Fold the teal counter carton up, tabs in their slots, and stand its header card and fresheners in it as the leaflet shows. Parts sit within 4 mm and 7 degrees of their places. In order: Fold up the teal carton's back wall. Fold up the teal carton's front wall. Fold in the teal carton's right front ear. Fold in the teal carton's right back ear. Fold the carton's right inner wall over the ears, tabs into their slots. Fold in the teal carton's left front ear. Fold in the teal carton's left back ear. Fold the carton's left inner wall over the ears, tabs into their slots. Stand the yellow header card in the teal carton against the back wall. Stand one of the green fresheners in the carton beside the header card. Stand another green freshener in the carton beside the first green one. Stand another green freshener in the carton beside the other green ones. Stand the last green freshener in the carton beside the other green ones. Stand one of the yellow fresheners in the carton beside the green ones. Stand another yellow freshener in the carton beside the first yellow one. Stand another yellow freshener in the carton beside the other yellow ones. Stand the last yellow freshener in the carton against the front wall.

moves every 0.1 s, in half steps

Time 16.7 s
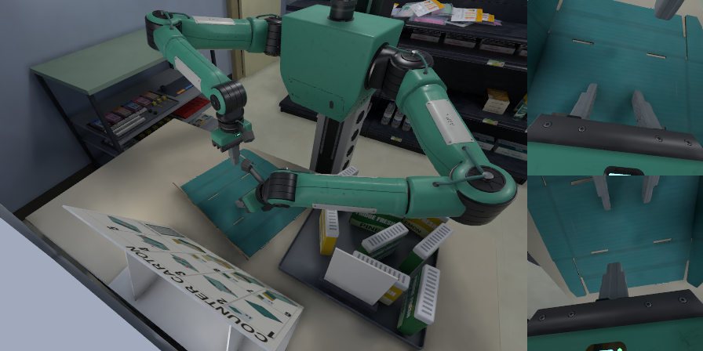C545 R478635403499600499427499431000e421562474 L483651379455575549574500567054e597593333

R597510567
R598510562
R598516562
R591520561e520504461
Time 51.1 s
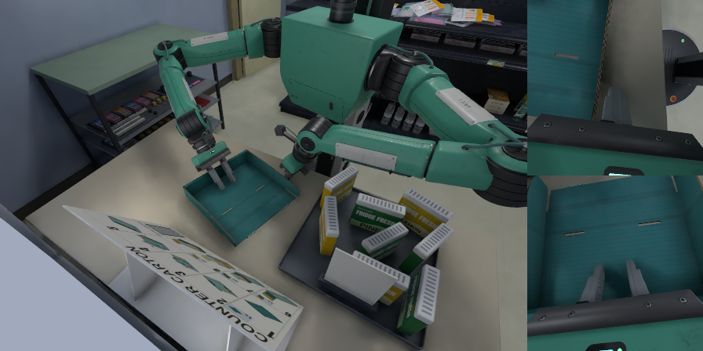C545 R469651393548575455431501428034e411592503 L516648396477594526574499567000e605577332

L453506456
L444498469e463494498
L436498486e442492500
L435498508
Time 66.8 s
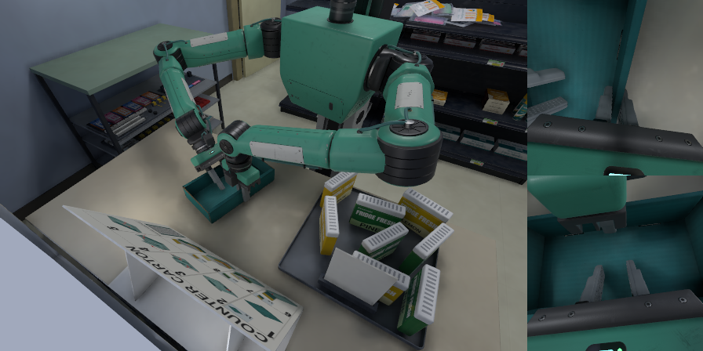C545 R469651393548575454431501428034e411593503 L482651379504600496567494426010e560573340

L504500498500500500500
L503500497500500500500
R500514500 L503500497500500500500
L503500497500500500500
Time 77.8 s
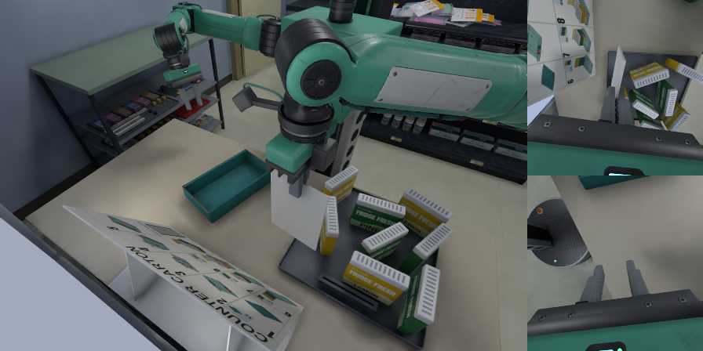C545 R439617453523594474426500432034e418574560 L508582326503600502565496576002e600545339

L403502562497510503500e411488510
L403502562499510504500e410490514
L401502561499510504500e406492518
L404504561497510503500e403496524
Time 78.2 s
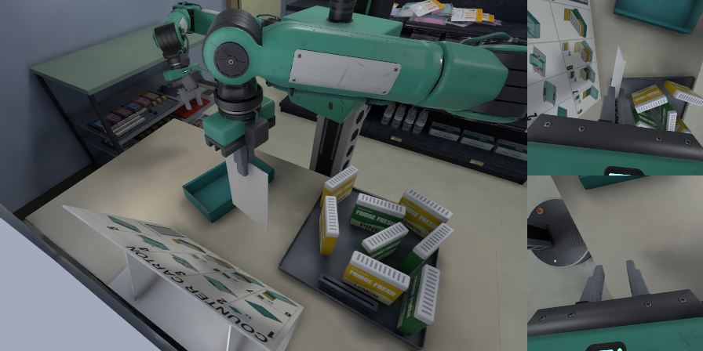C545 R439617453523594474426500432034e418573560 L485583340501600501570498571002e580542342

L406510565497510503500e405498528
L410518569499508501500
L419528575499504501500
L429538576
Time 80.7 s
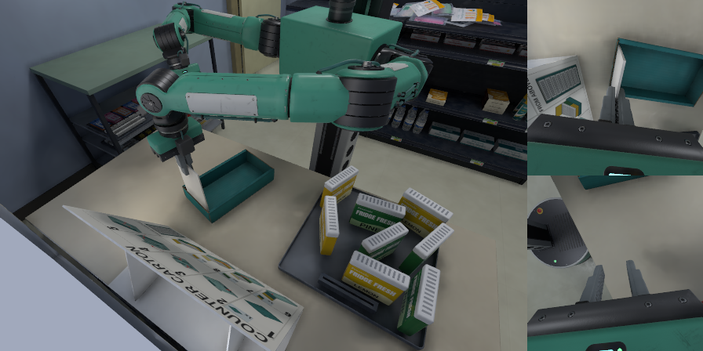C545 R438617453523594474426500432034e418573560 L448615370502600502574497568002e540555356

L498500496500500500500
L500502497
L501506499
L503508500
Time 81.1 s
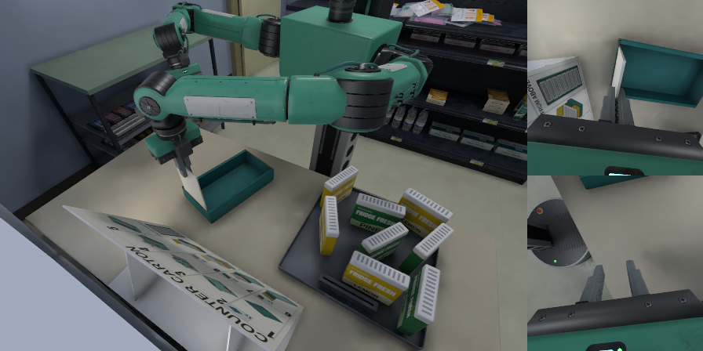C545 R438617454523594474426500432034e418573560 L448616369502600502574497568002e539556356

hold
hold
hold
L501498501500500500540
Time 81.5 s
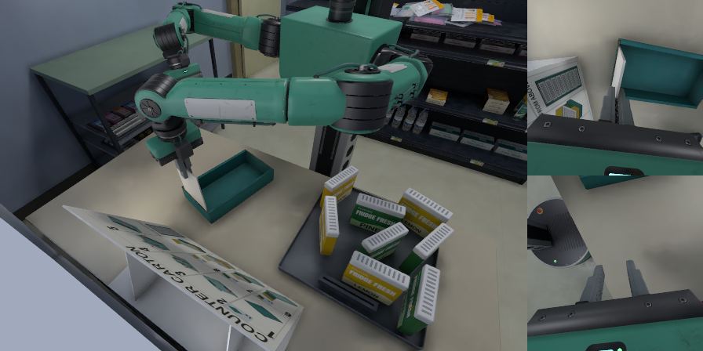C545 R438617453523594474426500432034e418573560 L448616369502600502574497568002e539556356

hold
hold
hold
hold
hold
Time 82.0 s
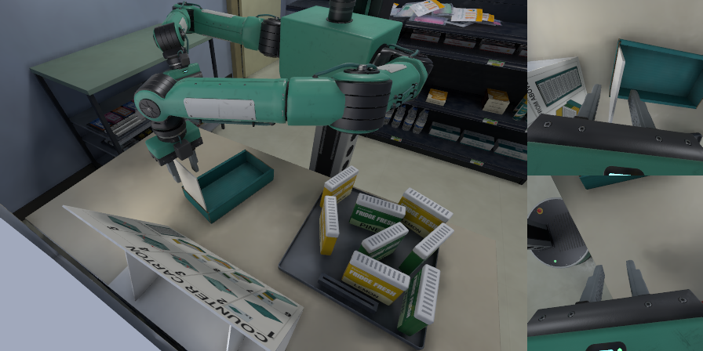C545 R438617453523594474426500432034e418573560 L447616370502600502574497568042e539556356

L503482500
L503450500
L518432498
L545438493499496501500
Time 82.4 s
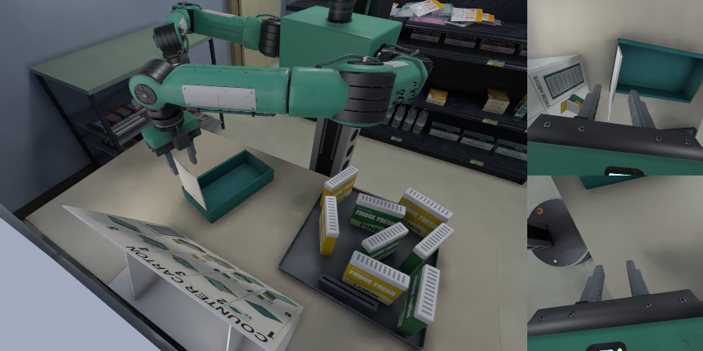C545 R438617453523594474426500432034e418573560 L449608369502600502574497568042e541552356

L576462489500494500500e564470467
L601488486500492500500
L616506483500490500500
L618512482500490500500
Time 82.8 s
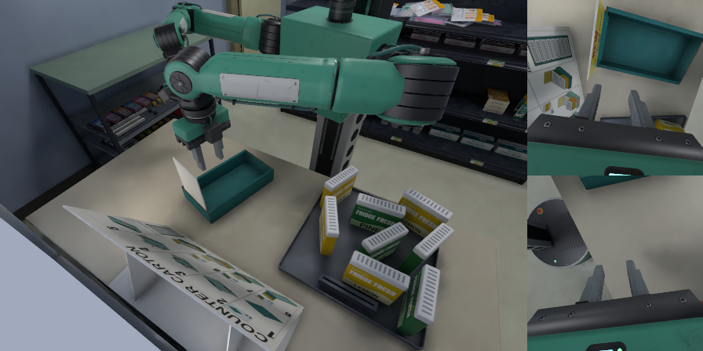C545 R439617453523594474426500432034e418573560 L469604366501600501569498572042e560547346

L620512484500490500500
L618510485501490499500
L618510485501488499500e607504474
L617512484500488500500e608504481
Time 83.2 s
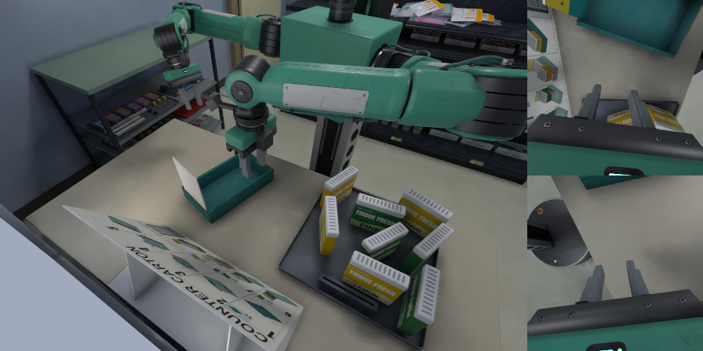C545 R438617453523594474426500432034e418574560 L494606363501600501563499577042e584548339

L618512485500490500500e613512485
L620512484501490499500e613520491
L618510482500490497500e615524498
L617510484499490499500e613530505
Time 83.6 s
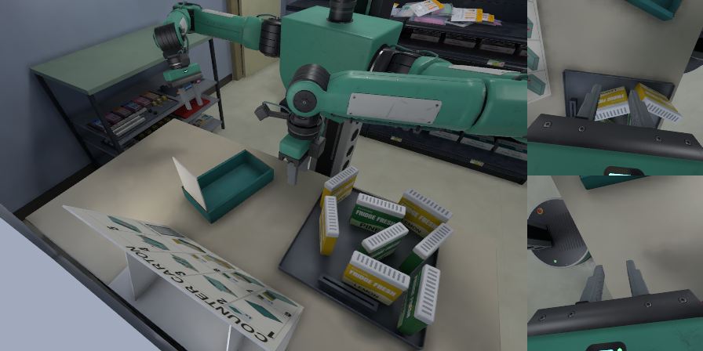C545 R439617453523594474426500432034e418574560 L520609359500600501557499582042e611551337

L618512485500490500500e619534514
L618512485500490500500e619538522
L618510485499490499500e618544529
L618510485500490497500e616552538
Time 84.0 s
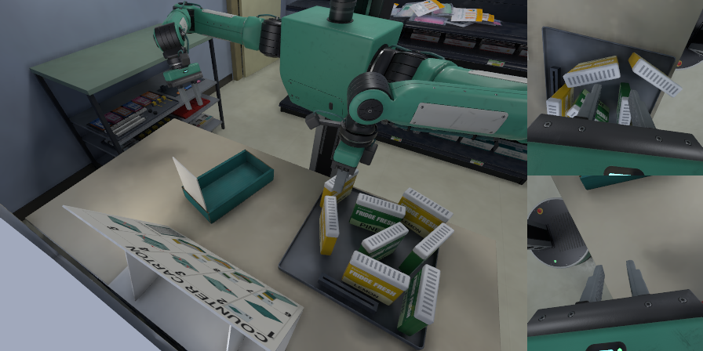C545 R439617453523594474426500432034e418574560 L546611356500600500550500586042e638560342

L616518485501490499500e615558548
L611526484500490500500
L587534489499492499500
L548546496
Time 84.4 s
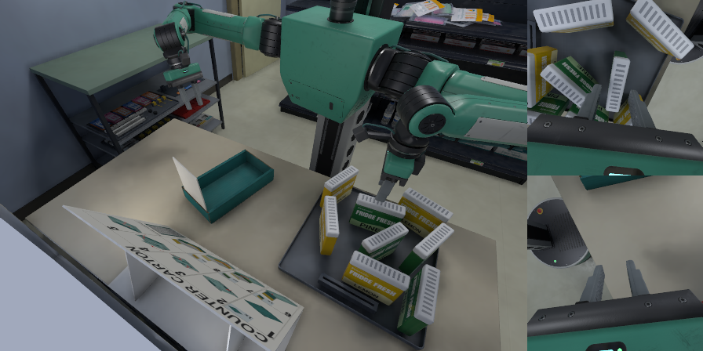C545 R439616453523594474426500432034e418574560 L569617353499600500544501590042e661573353

L517542497
L504520498
hold
hold
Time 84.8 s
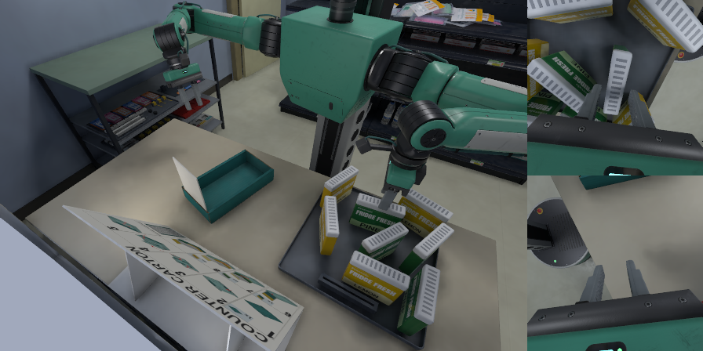C545 R439617453523594474426500432034e418574559 L571622352500600500544500590042e663576355

L502500504
L500506506
L500512503
L501514501
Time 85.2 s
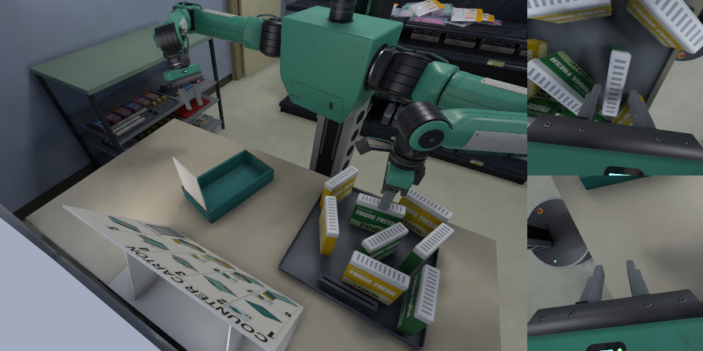C545 R439617453523594474426500432034e418574559 L571624353500600500544500590042e663576355

L501518501
L501520501
L501516501
L500512503
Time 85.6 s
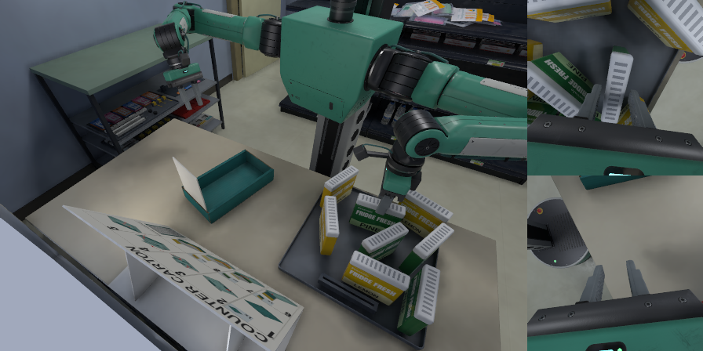C545 R439617453523594474426500432034e418574559 L571628353500600500544500590042e664577355

hold
L501500501
hold
hold
L501498501500500500460
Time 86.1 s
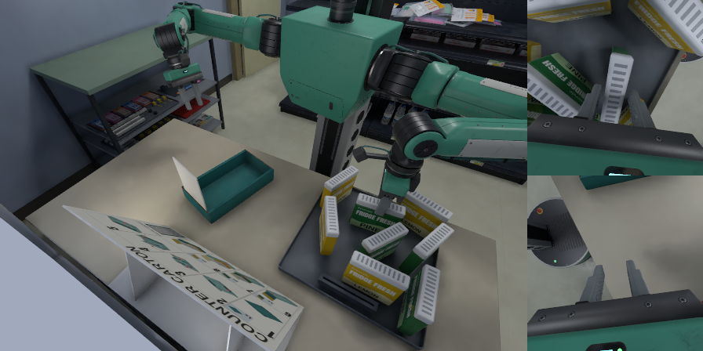C545 R439617453523594474426500432034e418574560 L570629353500600500544500590042e664577355

L501498501500500500460
L501500501500500500460
hold
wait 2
L501496501
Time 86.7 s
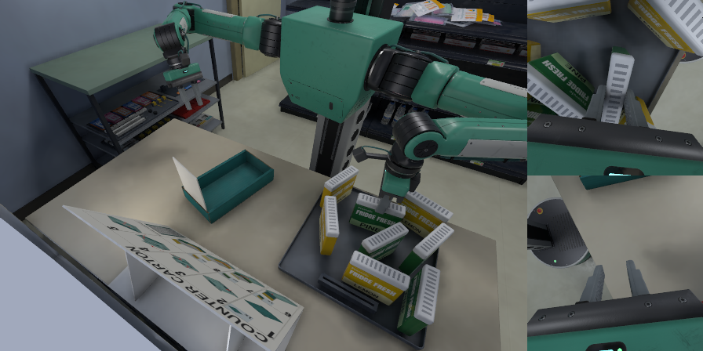C545 R439617453523594474426500432034e418574559 L571629353500600500544500590029e664577355

L501492501
L501470501
L501440501
L500412503
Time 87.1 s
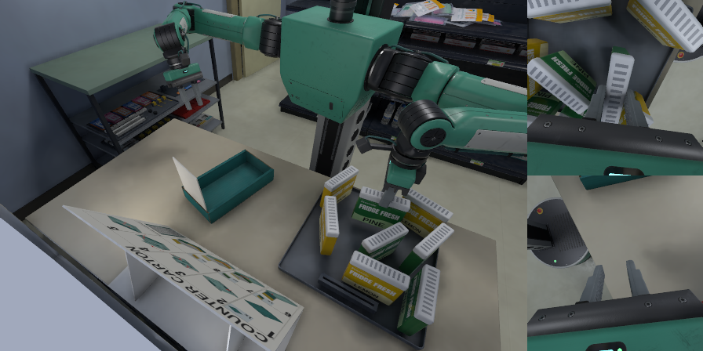C545 R439617453523594474426500432034e418574559 L571620353500600500544500590029e663576355

L500392503
L487390502500502500500e473458482
L463402501500504500500
L432428499500508500500
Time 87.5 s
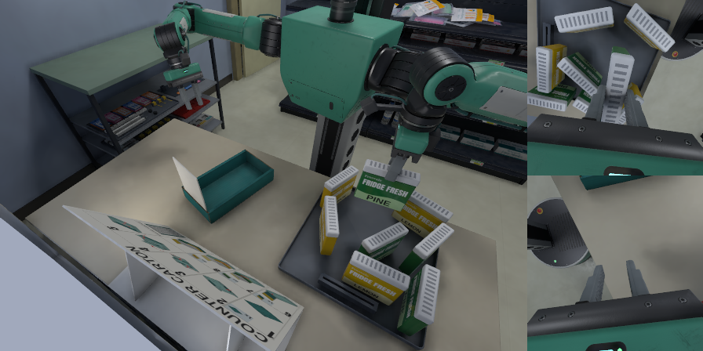C545 R439617453523594474426500433034e418573560 L565598352500600500546500589029e657567351

L404470500500510500500
L388494499500512500500
L385500499499514501500e393448465
L387502500499514501500e392454472
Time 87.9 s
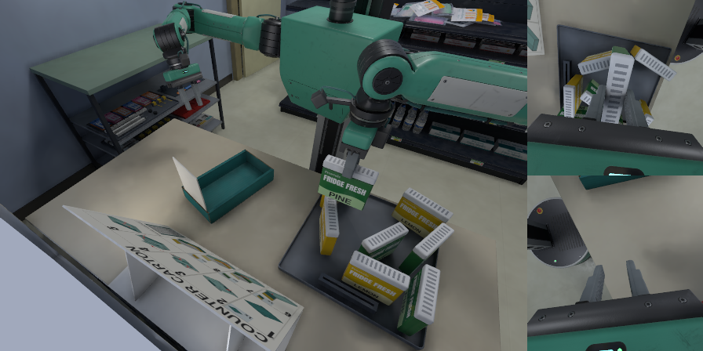C545 R439617453523594475426500432034e418574559 L540597352501600500554500584029e635555342

L388502499499514501500e389462478
L388502499500514503500
L387502498500512503500
L387504498499512501500
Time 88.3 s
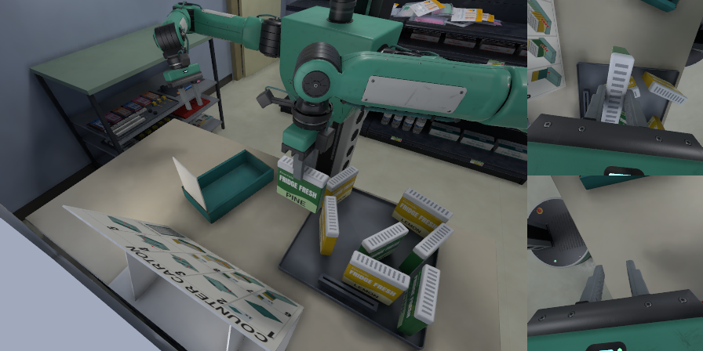C545 R439617453523594474426500432034e418574560 L515597351501600501562499578029e610548338

L387504498499514501500
L387502498499514501500e386490508
L387502498499514501500e387492515
L391506505499512501500e389502519
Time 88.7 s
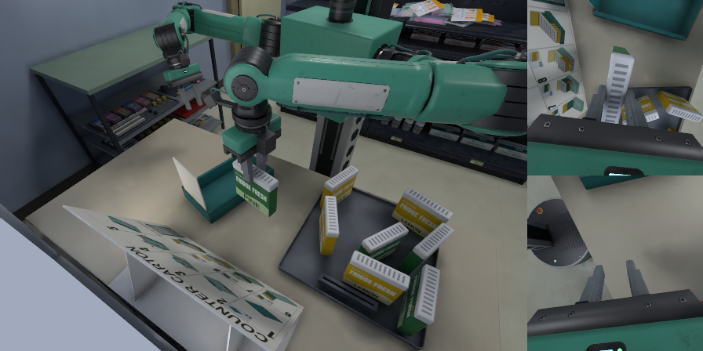C545 R438617453523594474426500432034e418573560 L489599351501600500570499571029e585546339

L392512516499510501500e389508524
L401520535499508501500e399510528
L414530559e409514530
L426538573e415516532
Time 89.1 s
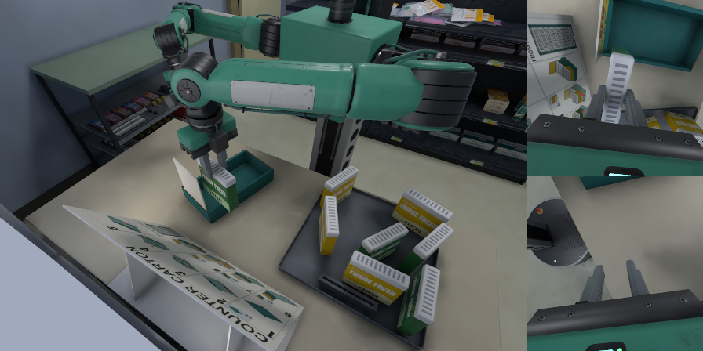C545 R438617453523594474426500432034e418573560 L467605361501600500574499568029e562548345

L431538576e420518535
L441534565e430520533
L455526551e446516528
L473516532
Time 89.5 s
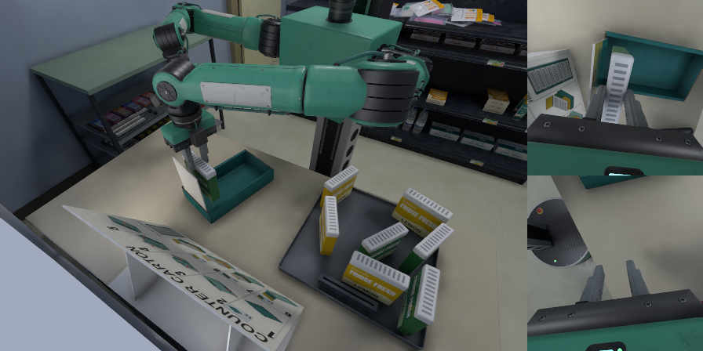C545 R438617454523594474426500432034e418574560 L455612375501600500574500568029e547551353

L493504513
L503498503
hold
hold
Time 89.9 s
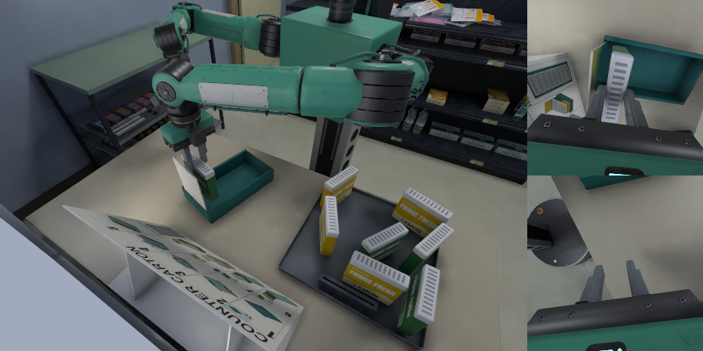C545 R439617453523594474426500432034e418573560 L454612375500600500574500568029e545551353

L501520499493500507500
L501544499488500513500
L507558501488500513500
L509556503490500510500
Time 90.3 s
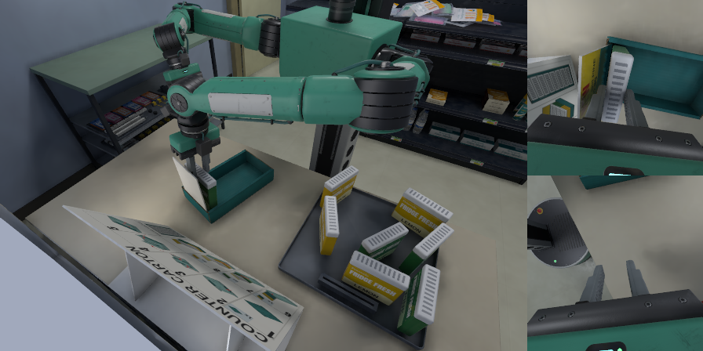C545 R438617453523594474426500432034e418574560 L454623376492599492573512567029e547553351

L504536501
L500512497499500501500
L498500496
L501500499
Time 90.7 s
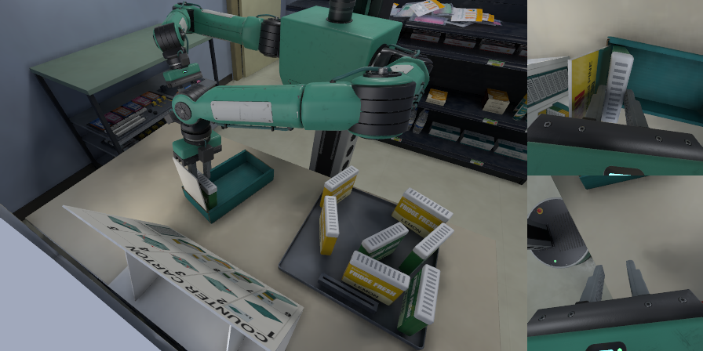C545 R438617453523594474426500432034e418574560 L454627375491599490573513567029e547555351

L503502500
L503504500
L501504501
hold
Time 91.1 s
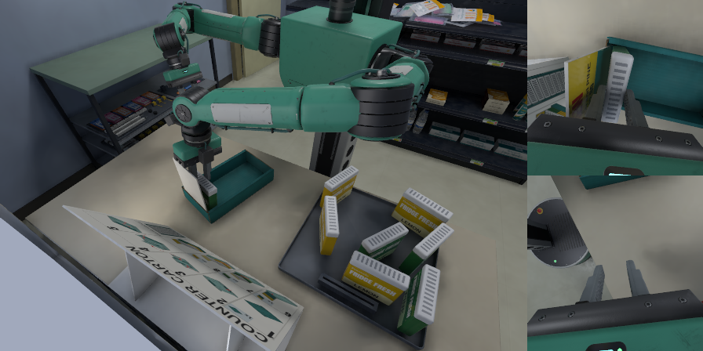C545 R438617453523594474426500432034e418574560 L454628375491599490573513567029e546556351

L503496500
hold
hold
hold
L503498500500500500510
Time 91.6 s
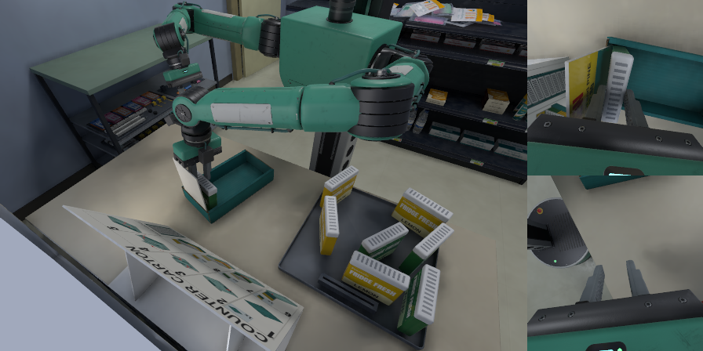C545 R438617453523594474426500432034e418574560 L454628375491599490573513567029e546556351

L503498500500500500505
hold
hold
L504480501
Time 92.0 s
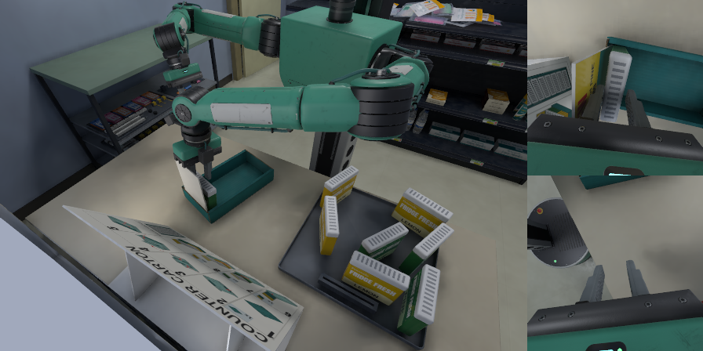C545 R438617453523594474426500432034e418574560 L454627375491599490573513567034e546556351

L506444503
L529432492501492501500
L570448475503480500500e560466477
L599470462503470500500e585472465
